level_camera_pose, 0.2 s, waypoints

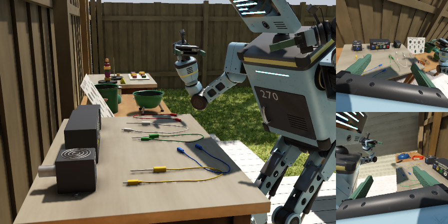R 110 123 1580, 21 7 -97, -97 -6 -22, 110. L 343 66 1116, -92 29 26, 28 4 96, 110. Base. Camera 1281, 0 25 97, 100 0 0
R528531645521507403403494478110 L586516529408529526528504596110 B500500500

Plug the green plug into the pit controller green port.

R527531645521507403403494478110 L585517529408529526528504596110 B549492404
